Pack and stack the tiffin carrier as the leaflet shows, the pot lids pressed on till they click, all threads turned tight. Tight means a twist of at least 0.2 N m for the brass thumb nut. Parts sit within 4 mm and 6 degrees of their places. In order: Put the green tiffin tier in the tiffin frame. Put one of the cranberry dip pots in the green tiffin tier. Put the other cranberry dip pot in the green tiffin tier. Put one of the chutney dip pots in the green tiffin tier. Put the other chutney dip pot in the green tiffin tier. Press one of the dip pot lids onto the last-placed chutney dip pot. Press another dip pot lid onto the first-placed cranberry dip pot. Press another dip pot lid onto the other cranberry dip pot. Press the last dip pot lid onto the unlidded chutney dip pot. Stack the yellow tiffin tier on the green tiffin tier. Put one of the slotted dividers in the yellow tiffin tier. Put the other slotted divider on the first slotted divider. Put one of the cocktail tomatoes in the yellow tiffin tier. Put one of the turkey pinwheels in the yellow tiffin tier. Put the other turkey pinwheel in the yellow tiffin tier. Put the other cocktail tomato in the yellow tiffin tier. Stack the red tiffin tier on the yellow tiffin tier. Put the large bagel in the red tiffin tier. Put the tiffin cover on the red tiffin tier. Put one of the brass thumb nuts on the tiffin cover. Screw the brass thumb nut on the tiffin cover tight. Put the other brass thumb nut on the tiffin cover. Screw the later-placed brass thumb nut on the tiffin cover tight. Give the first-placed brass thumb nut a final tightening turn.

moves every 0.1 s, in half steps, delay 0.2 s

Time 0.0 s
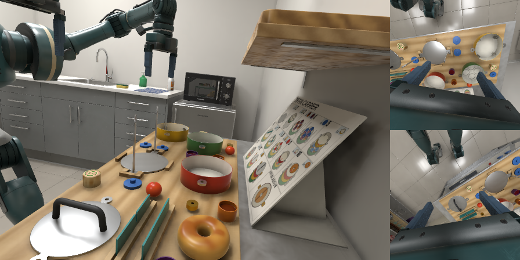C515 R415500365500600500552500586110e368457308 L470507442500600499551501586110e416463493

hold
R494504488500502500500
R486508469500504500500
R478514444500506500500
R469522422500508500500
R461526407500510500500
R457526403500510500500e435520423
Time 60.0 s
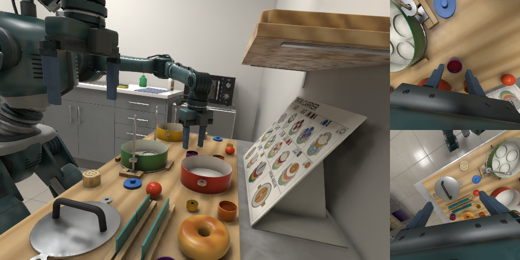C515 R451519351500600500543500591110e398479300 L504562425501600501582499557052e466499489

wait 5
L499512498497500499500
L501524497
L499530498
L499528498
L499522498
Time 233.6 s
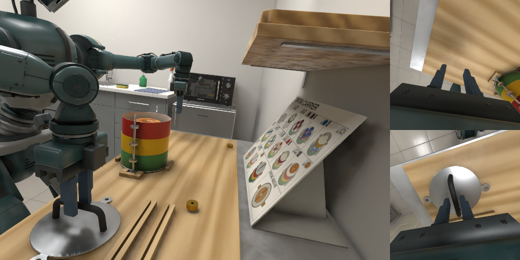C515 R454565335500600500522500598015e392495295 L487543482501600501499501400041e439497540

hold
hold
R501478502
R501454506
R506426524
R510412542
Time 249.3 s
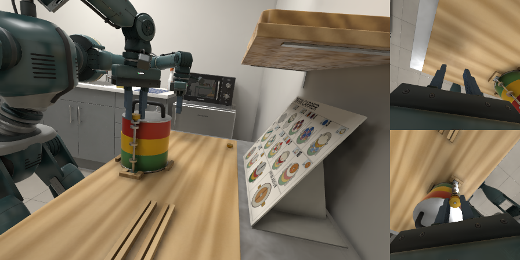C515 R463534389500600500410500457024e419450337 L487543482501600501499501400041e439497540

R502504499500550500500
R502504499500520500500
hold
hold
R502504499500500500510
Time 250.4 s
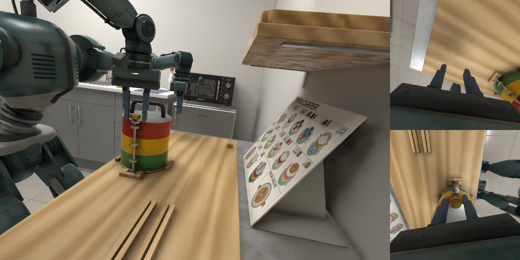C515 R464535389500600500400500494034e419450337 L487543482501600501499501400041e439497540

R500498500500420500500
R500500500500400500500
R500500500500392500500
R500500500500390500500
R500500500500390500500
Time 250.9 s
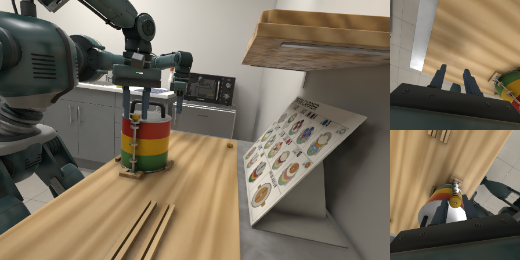C515 R464534389500600500422500437034e421456332 L487543482501600501499501400041e439497540

R500500500500390500500e509524486
R500500500500392500500
R500500500500392500500
R500502500500392500500
R500500500500390500500e506522490
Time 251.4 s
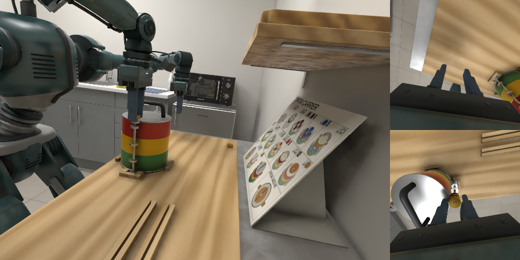C515 R464534389500600500509500400034e423463328 L487543482501600501499501400041e439497540

R500500500500390500500
R500500500501390502500
R499500498501392502500e507522492
R500500500500392500500
R500500500500390500500
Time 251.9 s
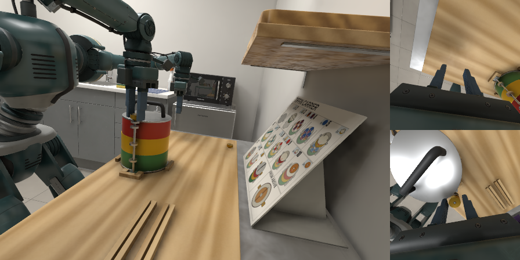C515 R464534388499600500588500452034e425469326 L487543482501600501499501400041e439497540

R500502500500390500500e504518495
R500502500500392500500
R500500500500392500500
R500500500501390502500
R500500500501390502500e504516495
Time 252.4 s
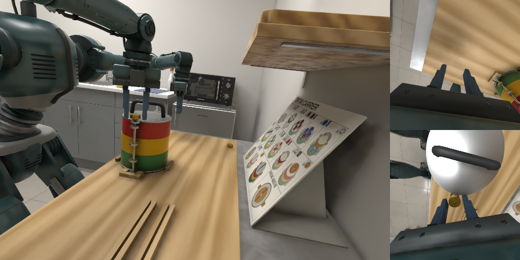C515 R464534388500600499589500545034e427474324 L487543482501600501499501400041e439497540

R500500500500392500500
R500500500500398500500
R500502500500410500500
R500500500500436500500e502506499
R500500500500470500500
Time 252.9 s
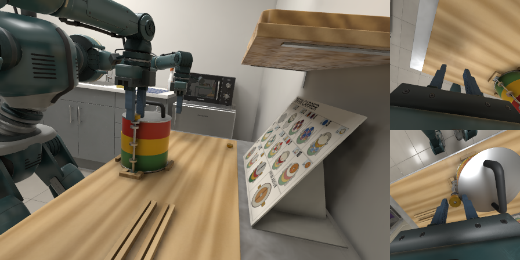C515 R464534388500600499516501599034e428479323 L487543482501600501499501400041e439497540

R500500500500492500500
hold
R500500500500500500480
hold
hold
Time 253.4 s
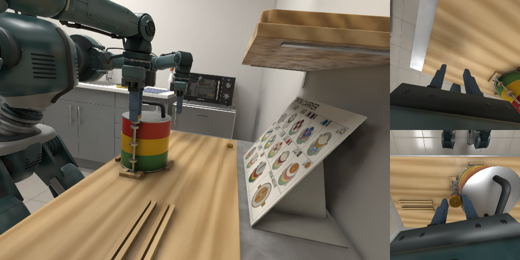C515 R464534388500600499495501600034e428479323 L487543482501600501499501400041e439497540

hold
R499500498500510500500
R499500498500524500500
R499502498500552500500
R499502498500584500500e495482503
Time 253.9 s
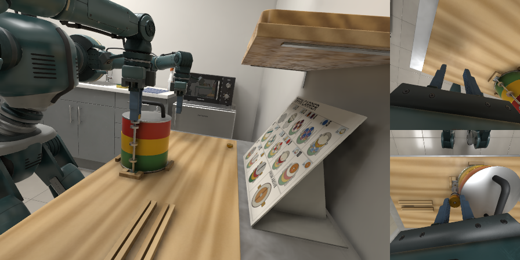C515 R464534389500600500499500600024e428479323 L487543482501600501499501400041e439497540

R499502498500608500500
R500502500500616500500
R500500500500616500500
R500500500500614500500
R500500500500614500500e494478505
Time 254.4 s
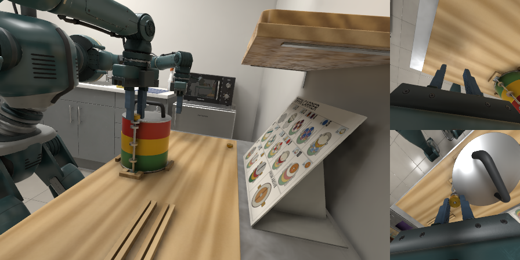C515 R464534389500600500573500569024e427475324 L487543482501600501499501400041e439497540

R500500500500614500500
R502500499498616501500
R502500499498614501500e495478507
R502500499500616500500
R502500499500616500500
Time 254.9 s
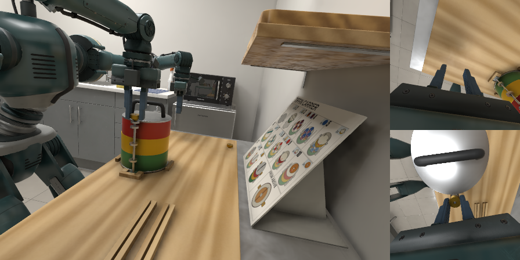C515 R464534389499600500596500474024e425470325 L487543482501600501499501400041e439497540

R502500499500614500500e492472511
R502500499500614500500
R502500499498616501500
R502500499498616501500
R502500499499616498500
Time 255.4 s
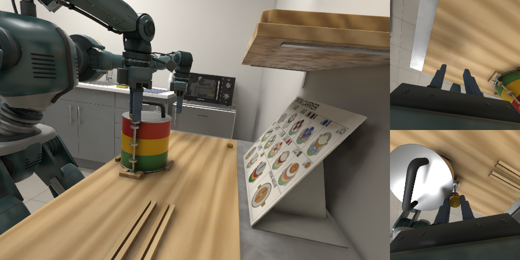C515 R463534389500600500528500404024e423463328 L487543482501600501499501400041e439497540

R504500498499614498500e490468519
R504500498498614501500
R504500498498614501500
R504500498499614498500
R503500496497614499500
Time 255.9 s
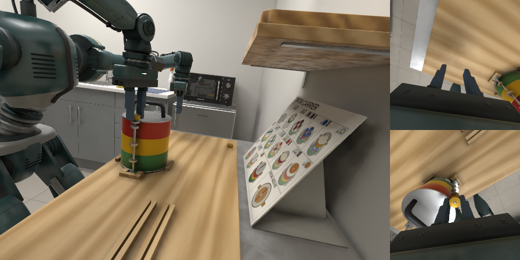C515 R463534389499600500432500426024e421456332 L487543482501600501499501400041e439497540

R503500496498608501500e486466530
R503500496498596501500
R503500496497568499500
R503500496497532499500
hold
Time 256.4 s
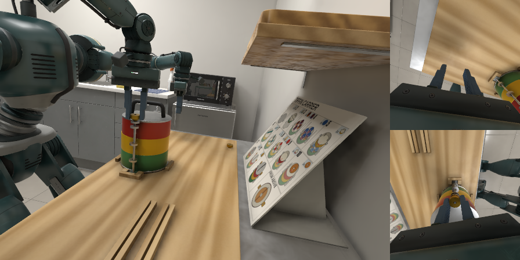C515 R464535389500600500401500510024e418449338 L487543482501600501499501400041e439497540

hold
R501500497500500500510
hold
hold
hold
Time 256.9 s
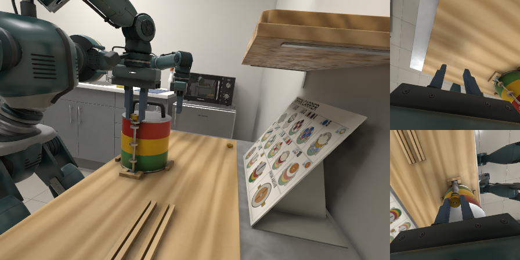C515 R464535389500600500402500518031e418449338 L487543482501600501499501400041e439497540

R501498502497496499500
R500500500500484500500
R500500500500464500500
R500500500500434500500
R500500500500406500500
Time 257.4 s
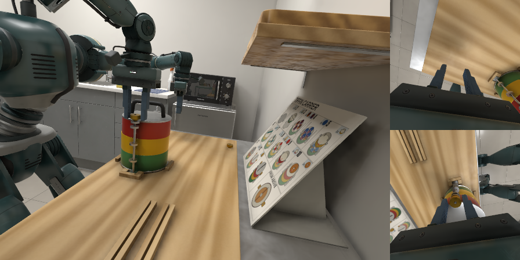C515 R464534388500600500401500511034e418449337 L487543482501600501499501400041e439497540

R500500500500394500500
R499502498500392500500
R500500500500392500500
R500500500500392500500
R500500500500390500500e510524488
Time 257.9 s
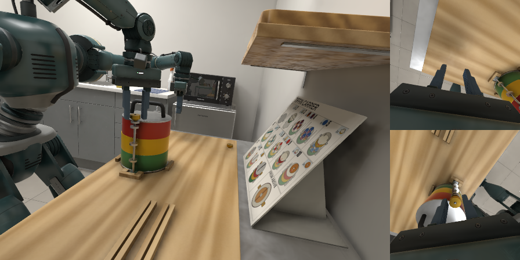C515 R464534388500600500427500432034e421457331 L487543482501600501499501400041e439497540

R500502500500390500500
R500500500500390500500
R500500500500392500500
R500500500500392500500e509522491
R500500500500392500500
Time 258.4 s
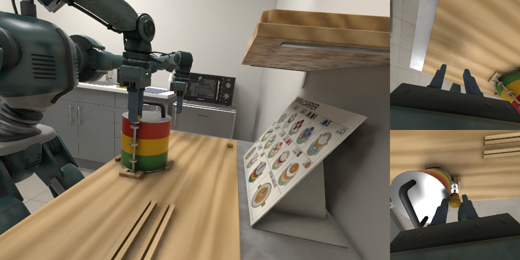C515 R464534388500600500516500401034e424464327 L487543482501600501499501400041e439497540

R500500500501390502500
R500502500500390500500e506520495
R500500500500390500500
R500500500500392500500
R500500500501392502500
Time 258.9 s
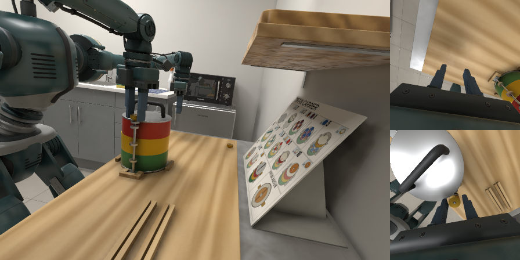C515 R464535388500600500590500457034e425470325 L487543482501600501499501400041e439497540

R500500500500390500500e504518495
R500500500500390500500
R498500501500392500500
R500500500500392500500e505516497
R500500500500390500500
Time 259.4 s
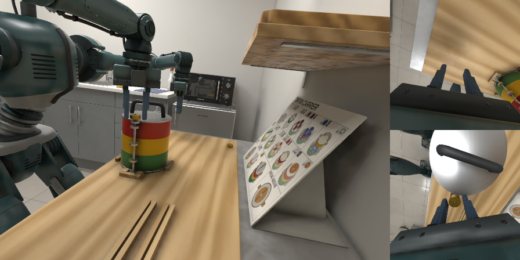C515 R464534388500600499586501551034e427475324 L487543482501600501499501400041e439497540

R500500500500390500500
R500502500501390502500e504514498
R500500500501392502500
R500500500500394500500
R500500500500404500500
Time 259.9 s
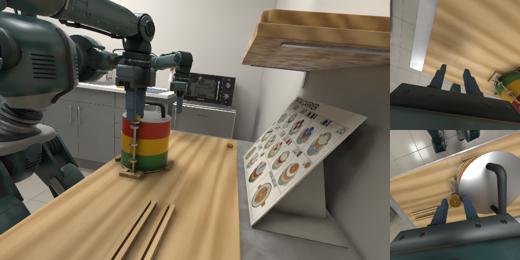C515 R464535388500600500506500600034e428479323 L487543482501600501499501400041e439497540

R500500500500420500500
R500500500500452500500
R500500500
hold
R500500500500500500480
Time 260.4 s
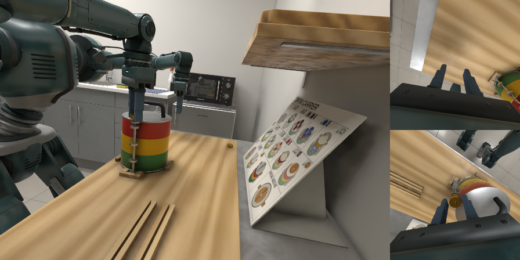C515 R464534388500600500443500582034e429482323 L487543482501600501499501400041e439497540

hold
hold
hold
R502500499500504500500
R502502499500518500500e498490501
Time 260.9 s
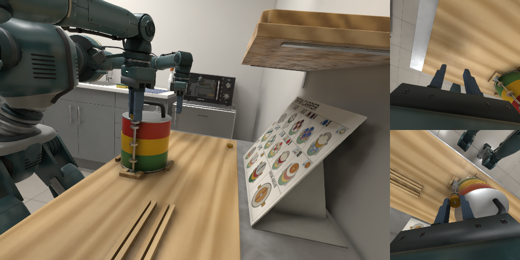C515 R464534389500600500443500582024e429482323 L487543482501600501499501400041e439497540

R502502499500536500500
R502502499500566500500
R502502499500594500500
R502502499500608500500
R502502499498610501500e496480505
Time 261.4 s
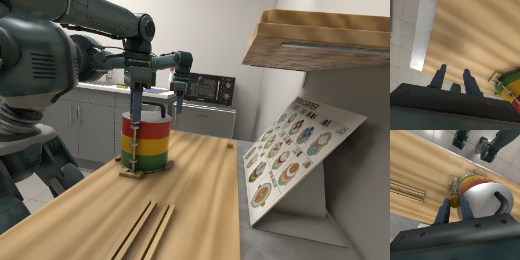C515 R464534389500600500474500597024e428480323 L487543482501600501499501400041e439497540

R502502499498610501500
R502502499498610501500
R502502499497610499500
R501502497497612499500
R501502497498610501500e496480505
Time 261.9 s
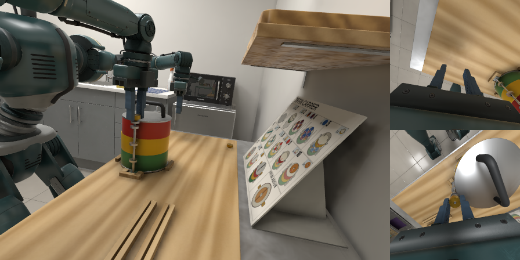C515 R464534389500600500565500576024e427476324 L487543482501600501499501400041e439497540

R501502497498610501500
R501502497498610501500
R501502497498610501500e493474508
R501502497498610501500
R501502497498610501500
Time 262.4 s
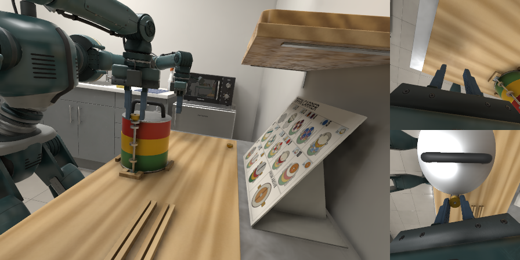C515 R464534389500600500599500488024e426471325 L487543482501600501499501400041e439497540

R501502497498610501500
R501502497498610501500
R501502497498612501500e493474513
R501500497498610501500
R501500497498610501500
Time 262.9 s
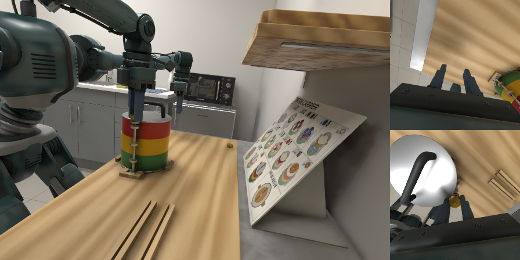C515 R464535389500600500546500411024e424465327 L487543482501600501499501400041e439497540

R502500499498610501500
R502500499498610501500e491470518
R502500499498610501500
R502500499498610501500
R502500499498610501500
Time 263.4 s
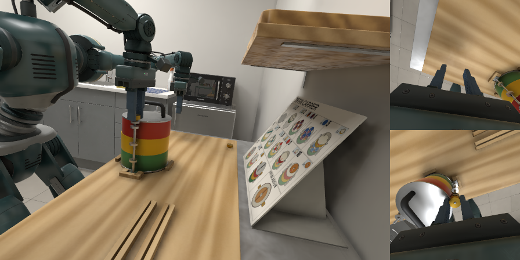C515 R464535389500600500451500413024e422459330 L487543482501600501499501400041e439497540

R502500499497610499500
R502500499497608499500e489464526
R502500499500596500500
R502500499500580500500
R502500499500548500500
